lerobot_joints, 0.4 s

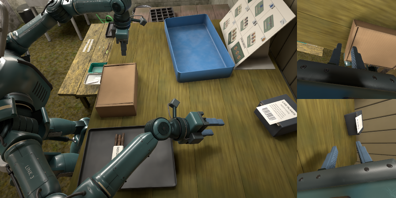R joints 118 81 -121 100 -140 39 -27, 584 -513 968, 87 -25 -43, 41 -13 90, 48. L joints 111 -2 -96 51 113 -105 -157, 508 -12 1004, -11 7 -99, -51 -86 0, 26. Torso joints 279. Base. Camera 284 -682 1515, 26 56 -78, 85 -51 -8
{"right_j1.pos": 118.5, "right_j2.pos": 81.0, "right_j3.pos": -121.4, "right_j4.pos": 100.1, "right_j5.pos": -139.5, "right_j6.pos": 39.2, "right_j7.pos": -27.3, "right_grip.pos": 44, "left_j1.pos": 110.9, "left_j2.pos": -1.7, "left_j3.pos": -96.0, "left_j4.pos": 51.4, "left_j5.pos": 113.4, "left_j6.pos": -105.0, "left_j7.pos": -156.5, "left_grip.pos": 24, "t1.pos": 279.0, "forward.pos": 0.0, "left.pos": 0.0, "turn_left.pos": 0.0}

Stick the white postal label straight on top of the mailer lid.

{"right_j1.pos": 112.9, "right_j2.pos": 71.1, "right_j3.pos": -120.5, "right_j4.pos": 86.2, "right_j5.pos": -138.5, "right_j6.pos": 32.0, "right_j7.pos": -25.1, "right_grip.pos": 44, "left_j1.pos": 110.9, "left_j2.pos": -1.7, "left_j3.pos": -96.0, "left_j4.pos": 51.3, "left_j5.pos": 113.4, "left_j6.pos": -105.0, "left_j7.pos": -156.5, "left_grip.pos": 24, "t1.pos": 279.0, "forward.pos": 0.1, "left.pos": -0.1, "turn_left.pos": 0.0}
